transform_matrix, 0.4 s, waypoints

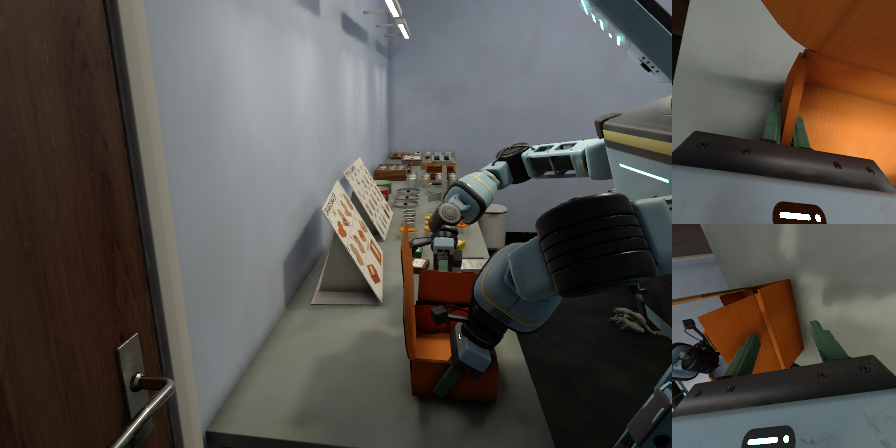R 460 -181 84, 8 75 -66, -5 -66 -75, 70. L 484 105 24, 48 -4 -87, -5 -100 2, 9. Base. Camera 558 873 552, 14 -95 -27, -99 -13 -4
right matrix: 0.996 -0.053 0.078 0.460 -0.094 -0.657 0.748 -0.181 0.012 -0.752 -0.659 0.084; gripper: 0.070
left matrix: 0.874 -0.048 0.484 0.484 -0.032 -0.999 -0.040 0.105 0.485 0.020 -0.874 0.024; gripper: 0.009
base: 0.000 0.000 0.000

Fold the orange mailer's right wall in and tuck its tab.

right matrix: 0.999 -0.036 0.025 0.454 -0.043 -0.675 0.737 -0.172 -0.009 -0.737 -0.676 0.072; gripper: 0.074
left matrix: 0.871 -0.043 0.490 0.484 -0.028 -0.999 -0.039 0.105 0.491 0.020 -0.871 0.015; gripper: 0.007
